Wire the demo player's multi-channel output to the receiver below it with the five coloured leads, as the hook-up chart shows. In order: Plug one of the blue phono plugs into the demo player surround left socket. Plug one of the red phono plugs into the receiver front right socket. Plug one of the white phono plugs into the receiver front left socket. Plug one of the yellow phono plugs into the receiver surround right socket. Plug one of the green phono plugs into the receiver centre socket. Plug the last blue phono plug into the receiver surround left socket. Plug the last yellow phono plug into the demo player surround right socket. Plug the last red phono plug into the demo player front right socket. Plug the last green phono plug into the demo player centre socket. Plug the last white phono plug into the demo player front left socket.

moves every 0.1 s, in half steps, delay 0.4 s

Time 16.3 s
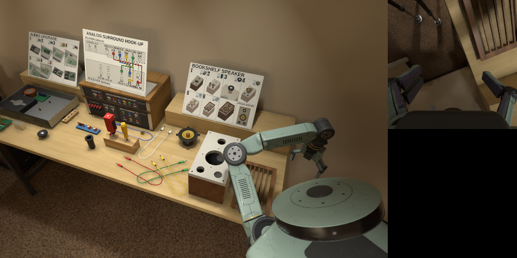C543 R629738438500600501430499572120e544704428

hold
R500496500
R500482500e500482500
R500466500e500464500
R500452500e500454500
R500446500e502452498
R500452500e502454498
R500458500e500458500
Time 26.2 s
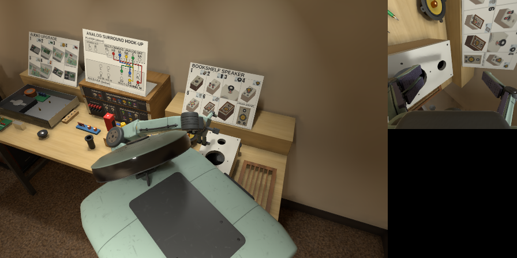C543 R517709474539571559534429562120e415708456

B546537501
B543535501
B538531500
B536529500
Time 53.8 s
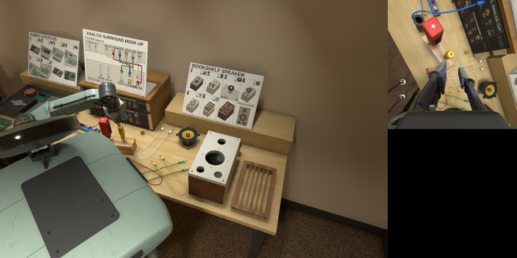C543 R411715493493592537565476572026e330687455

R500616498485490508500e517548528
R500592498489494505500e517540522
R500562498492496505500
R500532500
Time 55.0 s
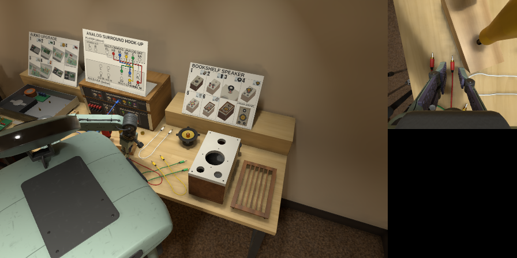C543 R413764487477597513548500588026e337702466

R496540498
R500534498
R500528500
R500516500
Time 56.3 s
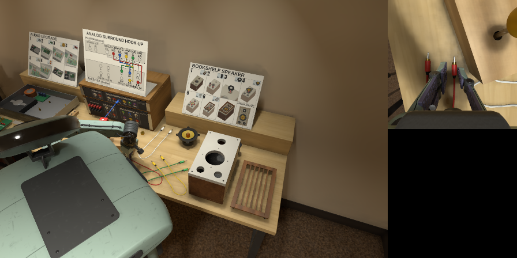C543 R411775486477597512548500588022e336709468

hold
hold
hold
R502480500500502500500e498484496
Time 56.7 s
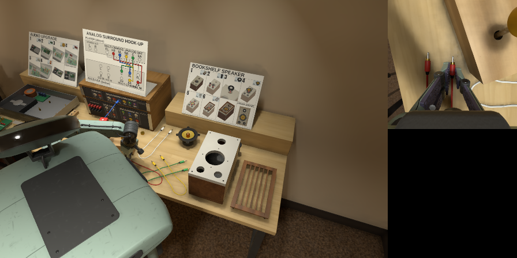C543 R411776487477597512548500588011e336709468

R506454499502504498500e503472494
R516424498504510498500e507460493
R528410501506518497500e513456494
R552410512514532496500e528456501
R573422526522544496500e539466508
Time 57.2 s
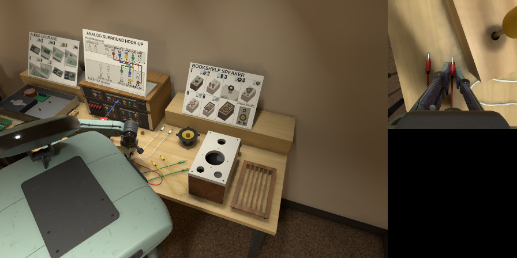C543 R412773487477597513549500587011e336708467

R584434549526554497500e544474511
R578446572522556500500e538486512
R557458598512554503500e527498511
R529472614501550506500e515510510
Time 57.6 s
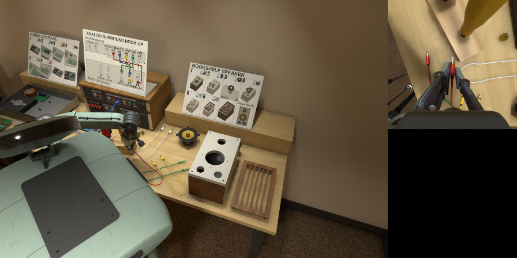C543 R420755488483596524563492577011e339699466

R494486613495550509500e494520505
R468492610493556511500e480524500
R442500597491560511500e463528494
R427504585491564511500e457530491
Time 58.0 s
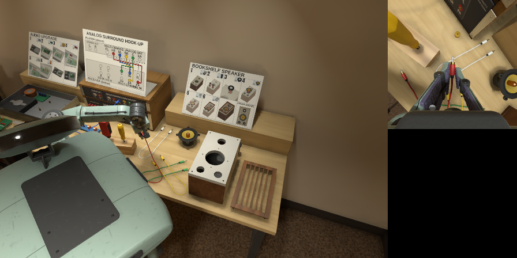C543 R434745505494592538588486546011e348695469

R416508576491564509500e452532487
R418516563493560507500e458532488
R437536551497548506500
R464556534498530504500
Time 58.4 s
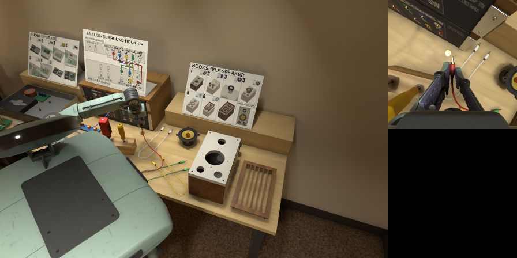C543 R426743526502595533600495508011e345700470

R484564520498514502500
R497562512
R503552506
R502542504e498512500
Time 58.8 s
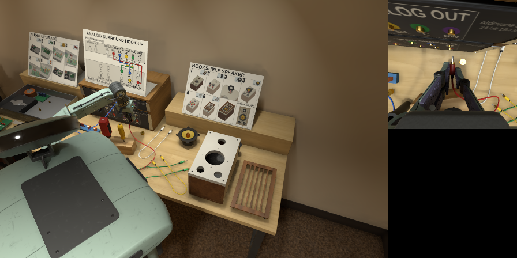C543 R411748538509596526595499469011e337707467

R500524502e498506500
hold
hold
hold
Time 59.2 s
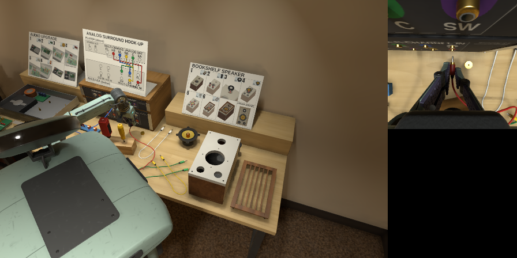C543 R411760541510596525594499466011e336715468

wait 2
R503500506
R505500511
R506500513
R503500512
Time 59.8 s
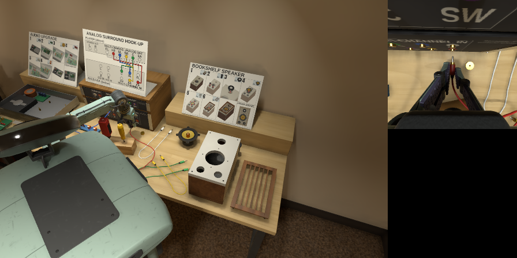C543 R410762541510596525594500466011e336715468

R503500512502502500500
R506500513
R508500513
R508500517
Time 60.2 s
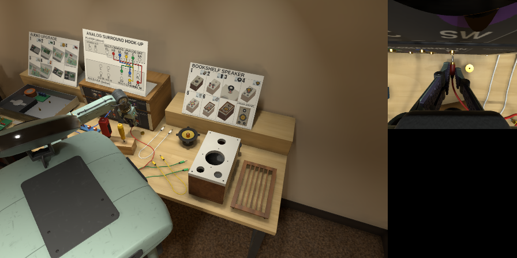C543 R411762543510596525594499466011e337716469

R508500517
R508500519
hold
hold
